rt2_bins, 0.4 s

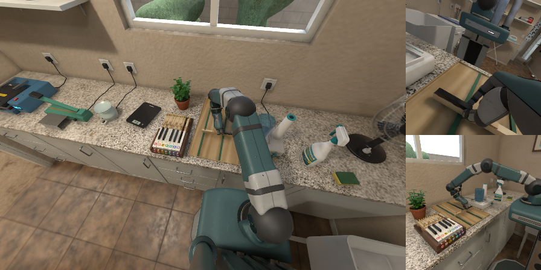R 526 149 45, -2 -33 -94, -100 5 0, 2, tips 15 32 124, 16 55 125, 6 44 74. Base. Head 10 56. Camera 10 185 757, 55 10 -83, 17 -98 0

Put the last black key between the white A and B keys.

0 128 128 152 128 128 128 255 128 133 127 129 124 127 128 128 125 128 128 128 128 128
